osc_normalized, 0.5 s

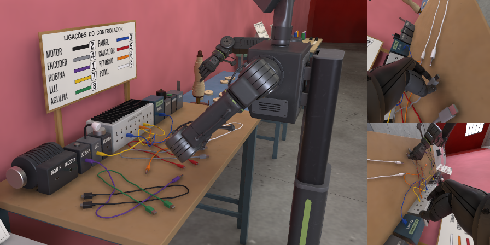R 452 -370 242, 57 5 -82, -9 100 0, 18, tips 12 18 105, 13 60 105, 6 37 62, -9 34 55, -18 33 49. L 347 -89 26, 22 13 -97, -58 81 -2, 4, tips 13 -26 104, 14 -48 106, 6 -38 53, -9 -35 48, -18 -35 43. Base. Camera -156 1332 652, 36 -87 -33, -92 -39 2

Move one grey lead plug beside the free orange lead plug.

[0.000, 0.000, 0.000, 0.000, 0.000, 0.000, 0.57, 0.000, 0.000, 0.000, 0.000, 0.000, 0.000, 0.000, 0.000, 0.000, 0.000, 0.000, 0.000, 0.000, 0.000, 0.000, 0.066, 0.279, 0.096, -0.011, -0.007, -0.487, 0.99, -0.012, 0.000, -0.005, -0.001, 0.007, -0.005, 0.000, 0.000, 0.000, 0.000, 0.000, 0.000, -0.002, -0.006, 0.001, 0.000, 0.000, 0.000]
